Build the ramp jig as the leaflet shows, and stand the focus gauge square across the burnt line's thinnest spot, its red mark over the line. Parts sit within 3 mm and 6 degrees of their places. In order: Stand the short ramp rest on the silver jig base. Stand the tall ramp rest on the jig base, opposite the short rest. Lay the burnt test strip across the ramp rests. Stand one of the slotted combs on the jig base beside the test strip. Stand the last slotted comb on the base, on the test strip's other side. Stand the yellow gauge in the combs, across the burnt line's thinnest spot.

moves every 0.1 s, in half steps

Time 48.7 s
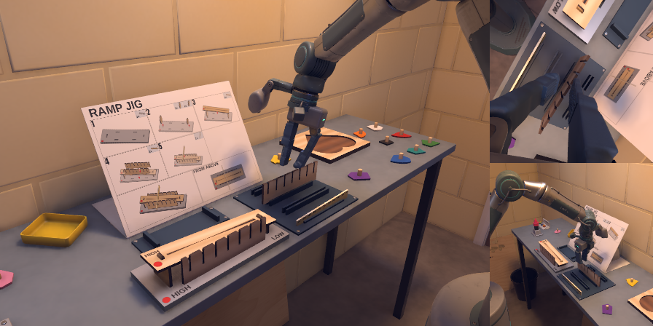C525 R526601468478597486418489556022e579491403

R524502542478546493500
R522504538482536494500
R519512531489522495500
R514518525494510498500
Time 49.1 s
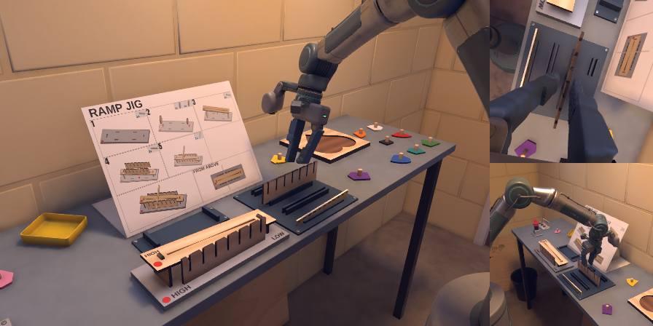C525 R530603476478595479432500573022e579497412

R508518513
R503514502
R500504497503500500500
R500500497
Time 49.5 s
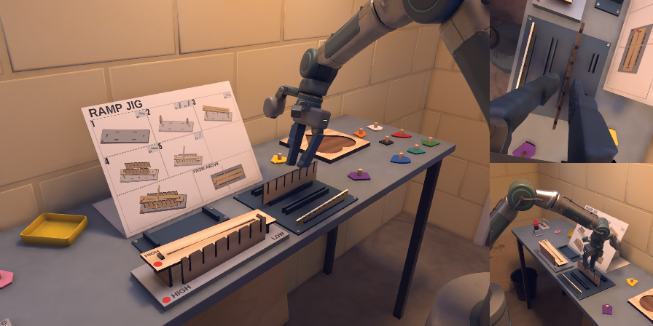C525 R530606477478595480432500574022e579499414

hold
hold
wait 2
R499496494
hold
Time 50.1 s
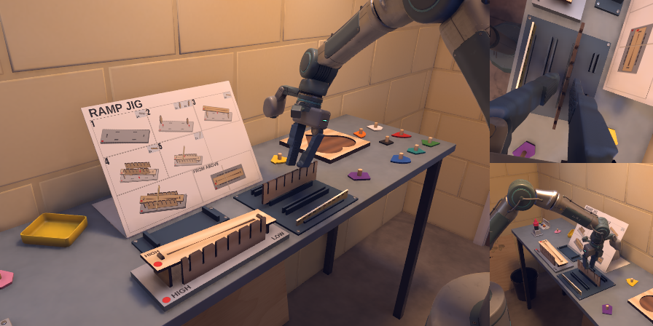C525 R530606477478595480432500574022e579499414

hold
hold
R502502497
R504510495501500498500
R505518494
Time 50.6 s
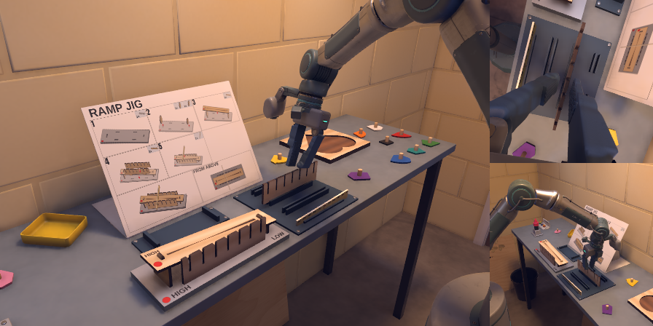C525 R531607477478596480432500574022e579499414

R502524494
R502526494
R502524494
R504518495
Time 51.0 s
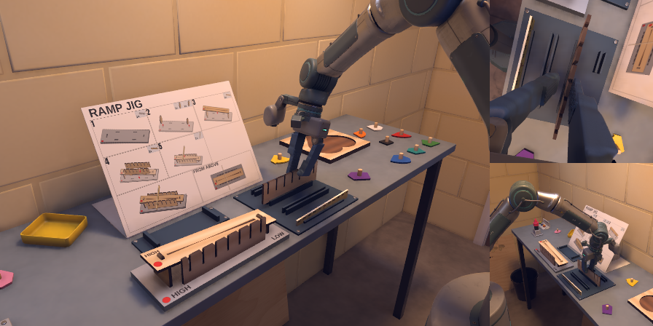C525 R531612476479596480432500574022e578501415

R502510497
R502504497
hold
hold
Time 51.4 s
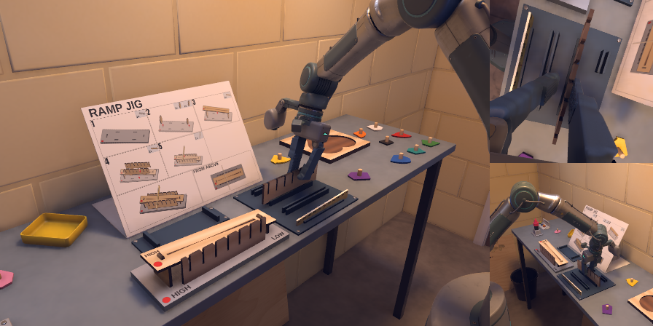C525 R532614476479596480432500574022e578501416

R500496497502500501478
hold
hold
hold
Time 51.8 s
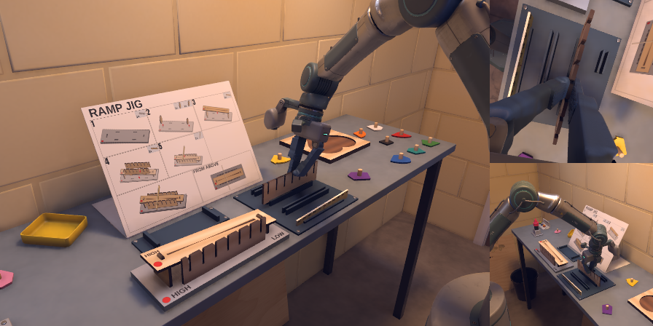C525 R531614476478596481432499574005e578501416

hold
hold
R501488496
R500478497
R500462497
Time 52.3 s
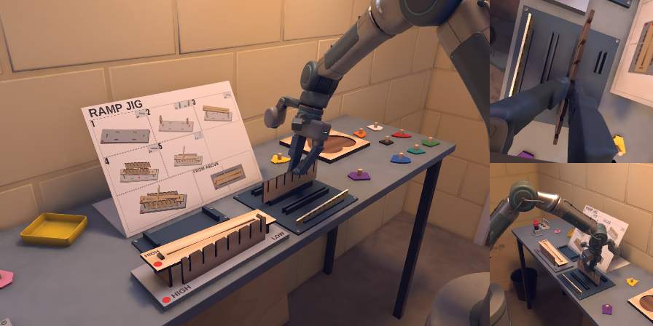C525 R531613476478596481432499574005e579500415

R498450493501500498500
R483440480507500498500
R463438463516502499500
R438452442524502501500
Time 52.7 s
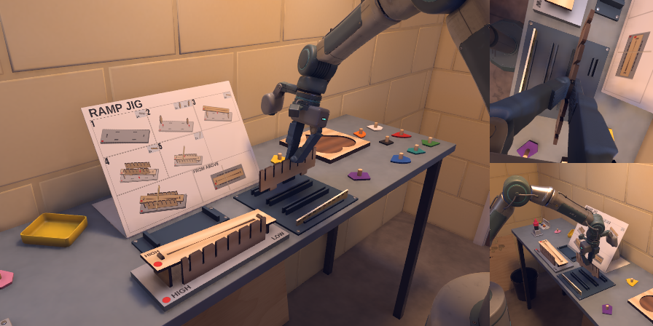C525 R529604474479596484433498574005e579494407

R423468426532504501500
R410484417532504504500
R408490413526502505500
R407496410514500505500
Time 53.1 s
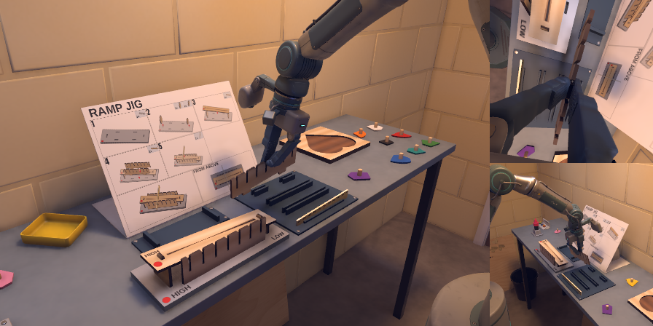C525 R511598457477597507435480573005e576485390

R405496406496500505500
R408498403480498503500
R411498405470496503500
R419504411469496502500
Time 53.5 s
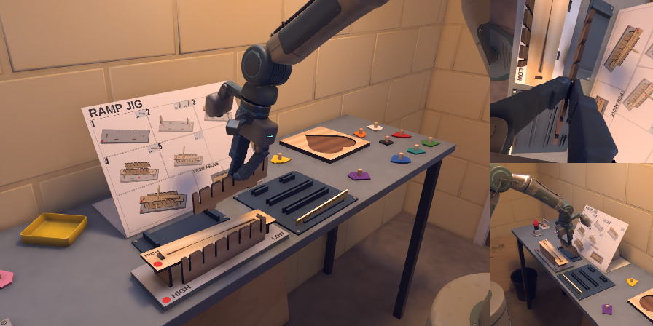C525 R494598440476597501435483574005e568486385

R428508420470496500500
R441518435478496499500
R455528450484498501500
R472536467492500501500
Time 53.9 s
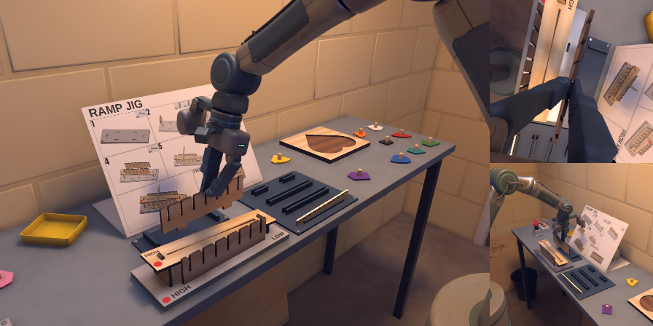C525 R479602424477596483433497574005e559491386

R486536485
R496528495
R501518498
hold
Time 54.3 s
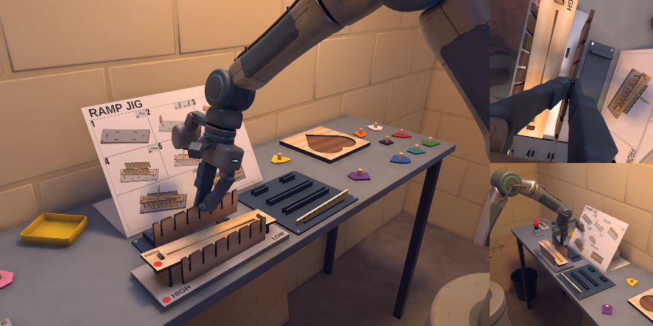C525 R477608422477595482433498574005e556494387

hold
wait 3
R502498501
R503498502
hold
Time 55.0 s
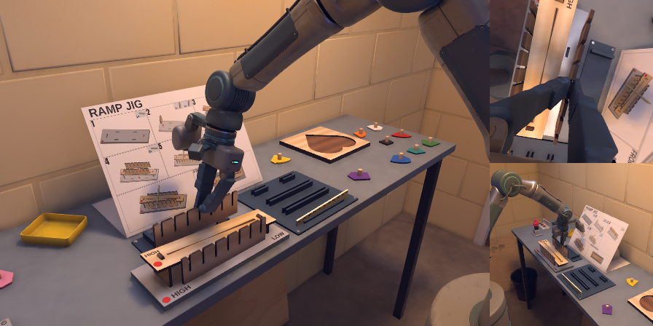C525 R477609422477596482433498574005e556494388

hold
hold
R508500493498498499500
R513504485
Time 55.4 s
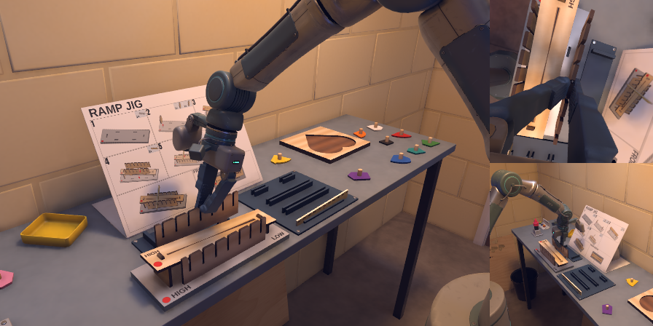C525 R478609422477596481432498573005e556494388

R516506482498500499500
R516506482
R511506488
R508508493
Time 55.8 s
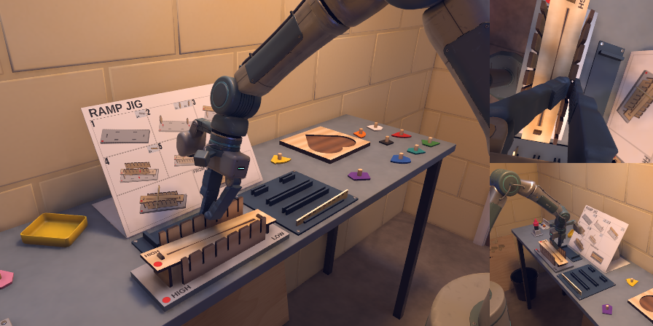C525 R480611419477596481432499574005e557493387

R502510497
R501510498
R503512500
R503512500
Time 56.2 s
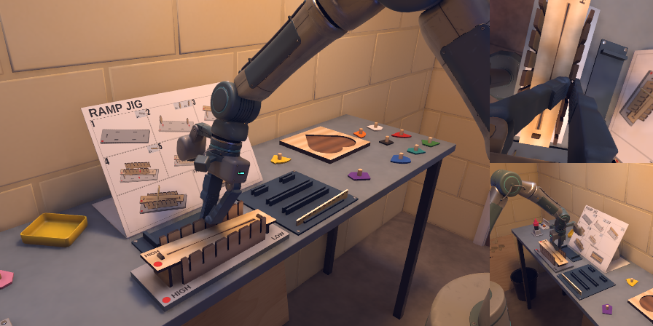C525 R480614419477596481432499574005e556494387

R503512500
R501508498
hold
hold
R501498498
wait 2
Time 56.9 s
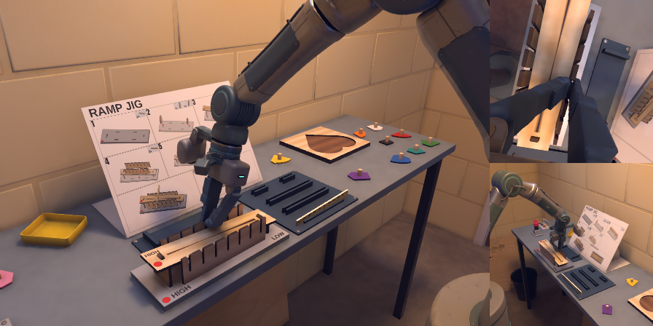C525 R480615419477596481432499574005e555494388

hold
R503498500500500500510
hold
hold
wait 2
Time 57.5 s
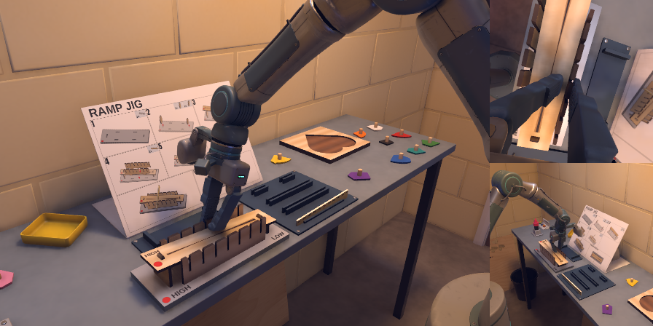C525 R480615419478596481432499574016e555494388

hold
R500492500
R499484502
R498468503
R501454506
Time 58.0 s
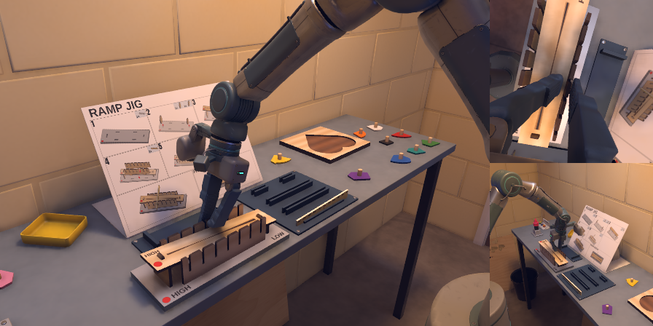C525 R480613419478596481432499574016e556494387

R519444514504500498500
R543444526508500499500
R572456543520502497500
R593472559528502496500
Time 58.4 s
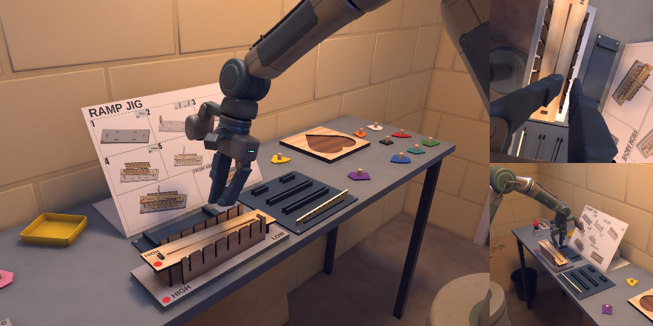C525 R487603425478597487433495574016e564488384

R605486567535504496500
R608492572538504498500
R611496572538504498500
R612498570533504499503
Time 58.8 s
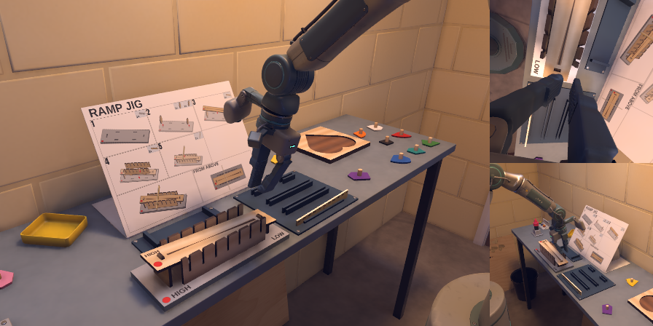C525 R509601439479597512435477572016e577480379

R614502568524502495500
R615506570513502489500
R616510568503502482500
R616512565496502475500
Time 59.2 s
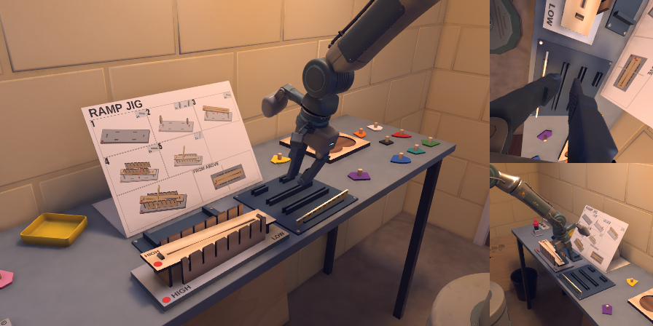C525 R531602453484596522434473570019e585479381

R615514562494504468500
R613518558494504464500
R603522553496504465500
R592526547498504469500
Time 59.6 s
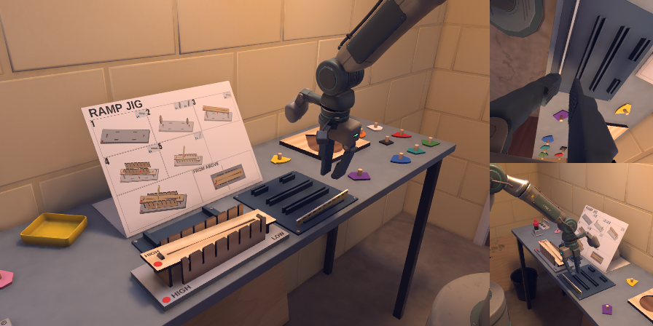C525 R553606465506598518432491573019e585482390

R575530540499502477500
R559534531500502483500
R536536519503500490500
R520536507502500494500
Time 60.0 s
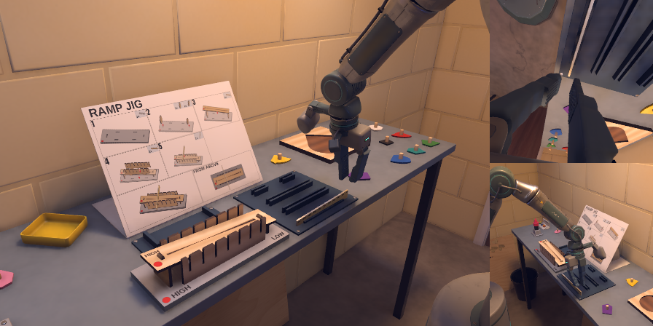C525 R565612472518597516433500574019e584486398

R507528500
R503518500
hold
hold
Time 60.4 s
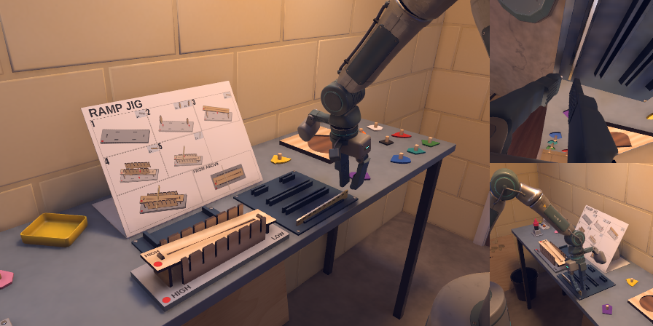C525 R567617473519597517432500574019e583488401

hold
R500498497
hold
R498498496
hold
R499498494
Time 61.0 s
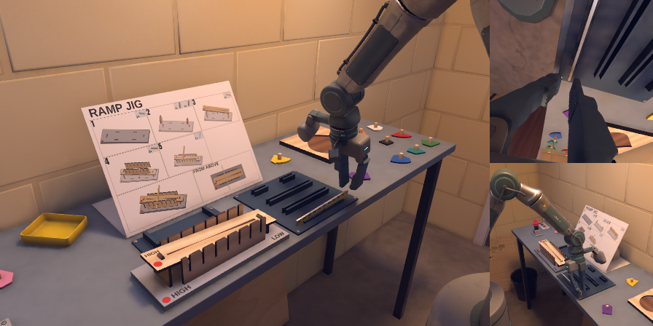C525 R566617473519597517432500574019e583488401

hold
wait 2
R501504498
R501510498
R501514498
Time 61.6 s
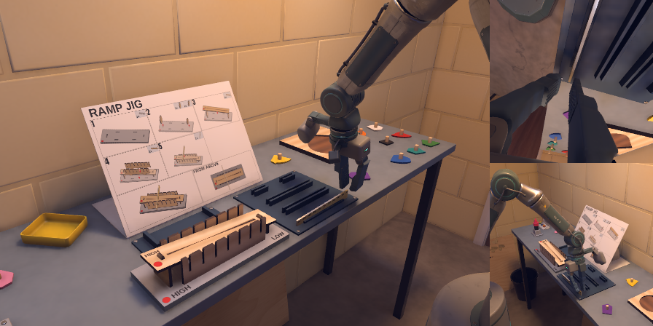C525 R566618472519597517432500574019e583489401

R502514497
R504518495
R505520494
R502518494
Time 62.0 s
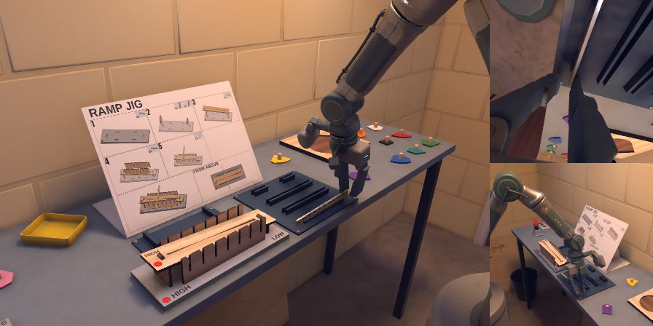C525 R567622472519597517432500574019e582490403

R501512496
hold
hold
hold
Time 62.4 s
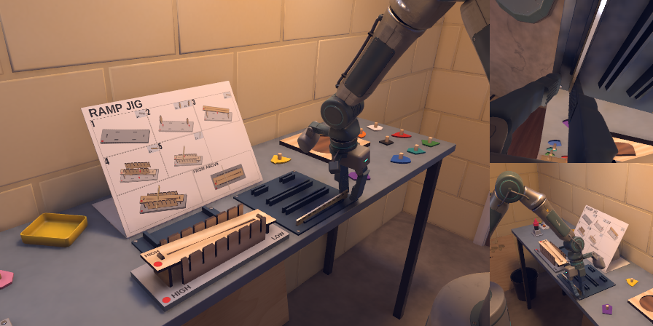C525 R567625472519597517432500574019e582491404

R501496498500500500481
hold
R500498497
hold
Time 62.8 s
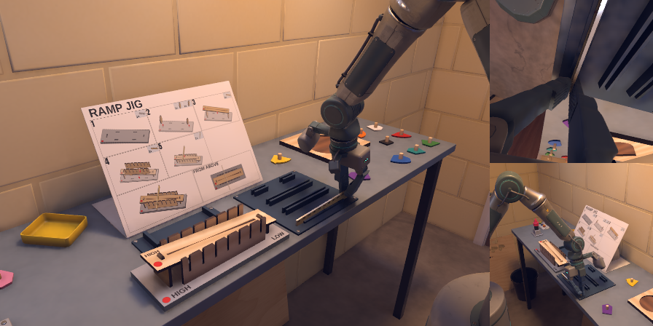C525 R567625472519597517432500574003e582491404

hold
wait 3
R501490498
R500482497
R492466494502498501500
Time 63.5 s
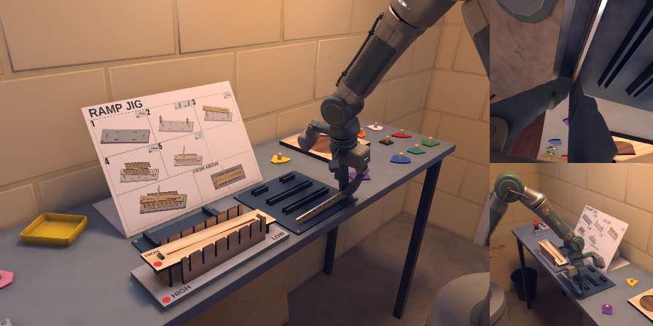C525 R567623472519597517432500574003e582490404

R481456489502496501500
R461452479501488506500
R440456471498480509500
R417460461501468513500
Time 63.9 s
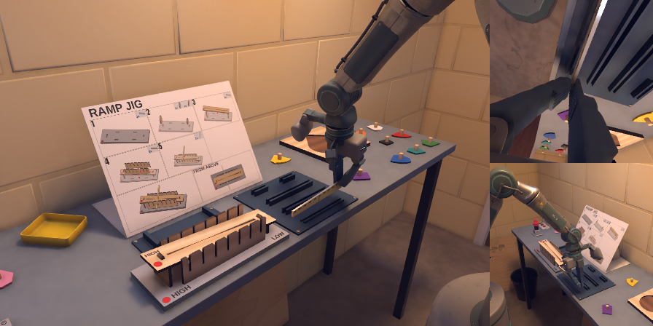C525 R560615469515597519427498568003e582486396

R400466457503460520500
R392470451506454522500
R391474450506450522500
R386478449506446519500
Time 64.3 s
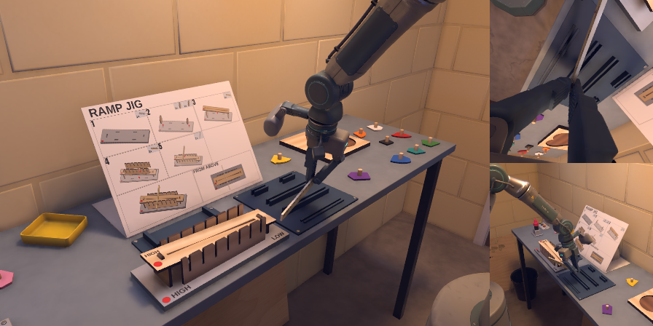C525 R539609459496597524410486542003e581482387

R388480450507442515500
R389484448507442508500
R390484447508442503500
R390486447505442496500
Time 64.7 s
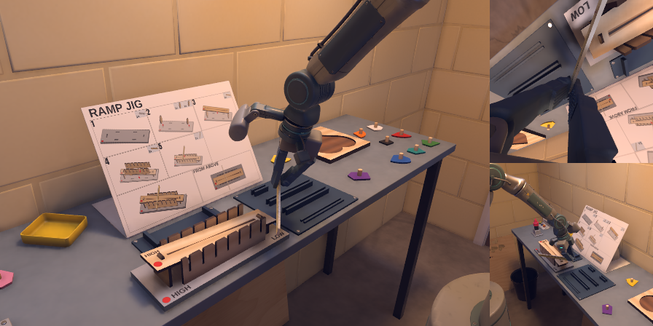C525 R516606449481595524402480503003e577481382

R390486447506444492500
R390490447504444488500
R390490447504446488500
R393490446503448490500
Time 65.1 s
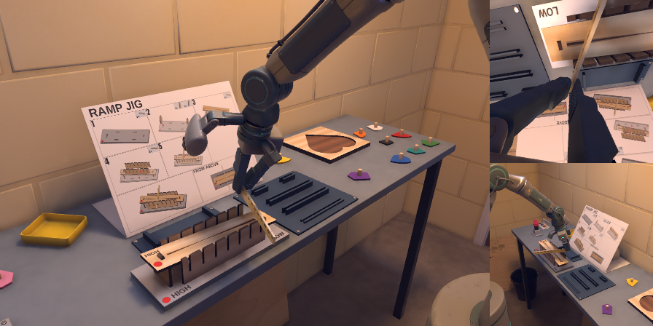C525 R494604439480596520407488465003e567484380

R395490447503452490500
R402492451503460492500
R410496457504466495500
R426498463503474500500
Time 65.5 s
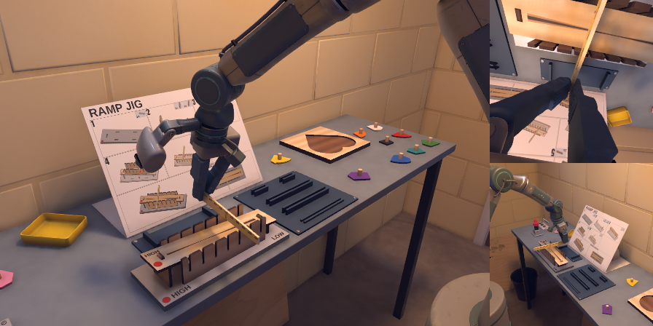C525 R476603430481597517419495441003e556490378

R436500468502482501500
R452506477502490501500
R467514484
R484516491
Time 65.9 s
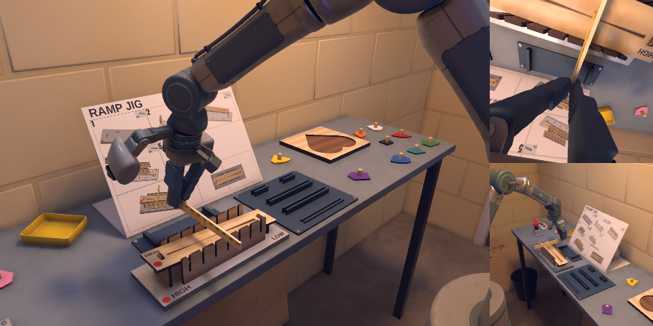C525 R463604423480597517427497432003e550494377

R497512498
hold
hold
hold
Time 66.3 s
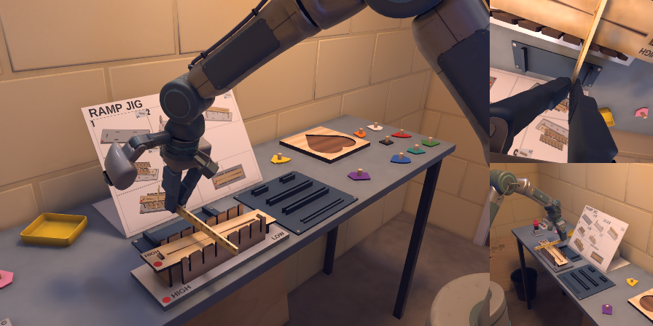C525 R462606423480597517427496432003e549495378

R503498500
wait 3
R503496502
R505496504
hold
hold
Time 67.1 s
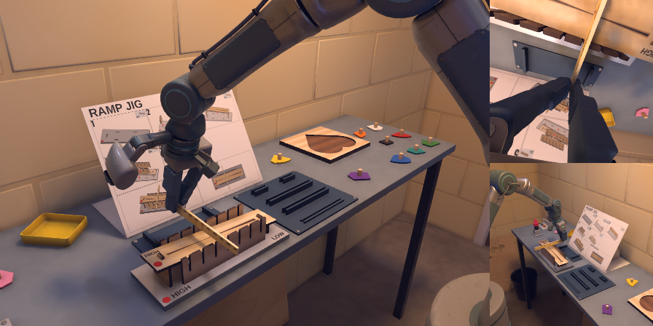C525 R462606424480597517427496432003e549495378

hold
R502500501
R500504503503500500500
R502508501
R501508498
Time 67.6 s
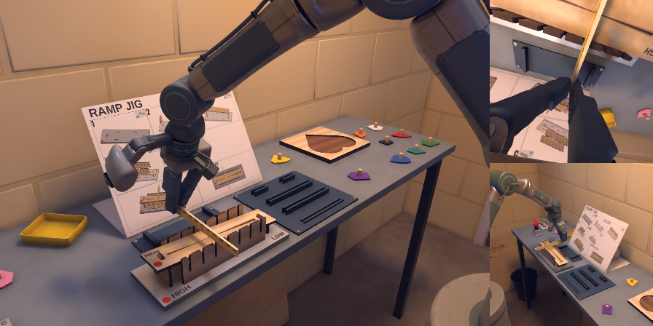C525 R462607424480596518427497432003e548495378

R503508500
R503508500
R503508500
R503508500
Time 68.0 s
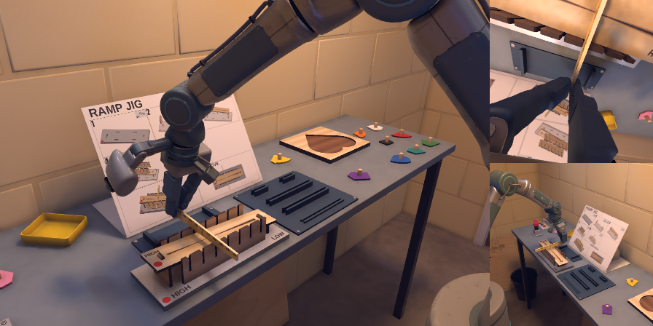C525 R462609424480596518427497432003e547496378

R503508500
R503508500
R503506500
R503504500
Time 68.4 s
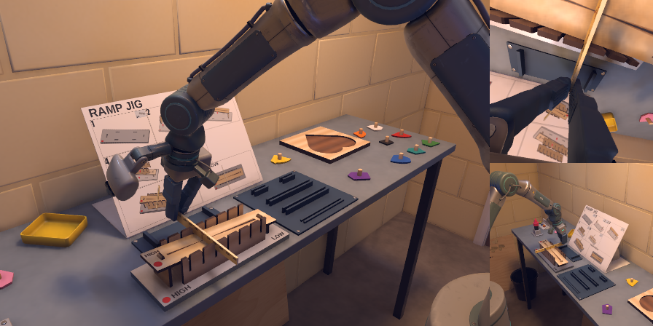C525 R462611424480596518427497432003e546497379

hold
hold
hold
R503498500499500502510
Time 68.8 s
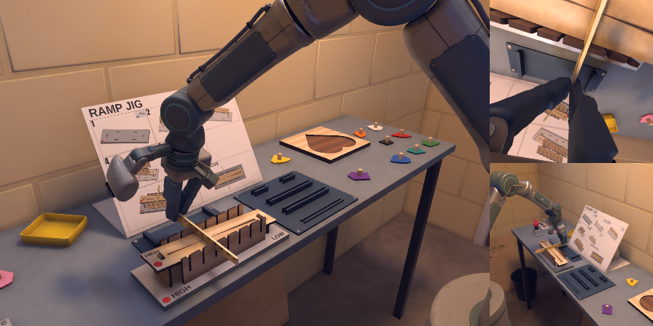C525 R462612424480596517427497432003e546497379

hold
hold
hold
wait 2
R501490498
